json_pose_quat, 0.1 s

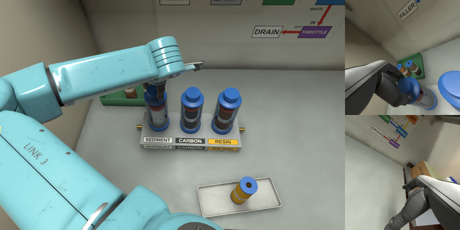R 460 -106 258, 0 0 -100, 100 0 0, 96, tips 15 -12 123, 21 106 124, 4 106 125. L 380 524 220, 0 0 -100, -46 -89 0, 36, tips 16 -22 124, 21 -73 125, 4 -73 124. Base. Camera 71 256 671, 48 32 -82, 53 -85 -2
{"right": {"position": [0.460, -0.106, 0.258], "rotation": [0.000, -0.707, -0.707, 0.000], "gripper": 0.096, "thumb": [0.015, -0.012, 0.123], "index": [0.021, 0.106, 0.124], "middle": [0.004, 0.106, 0.125]}, "left": {"position": [0.380, 0.524, 0.220], "rotation": [0.000, -0.972, 0.236, 0.000], "gripper": 0.036, "thumb": [0.016, -0.022, 0.124], "index": [0.021, -0.073, 0.125], "middle": [0.004, -0.073, 0.124]}, "base": [0.000, 0.000, 0.000]}

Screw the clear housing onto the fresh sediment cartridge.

{"right": {"position": [0.460, -0.105, 0.258]}, "left": {"rotation": [-0.003, -0.894, 0.448, -0.003], "gripper": 0.021, "thumb": [0.017, -0.044, 0.119], "index": [0.021, -0.058, 0.122], "middle": [0.004, -0.067, 0.123]}}
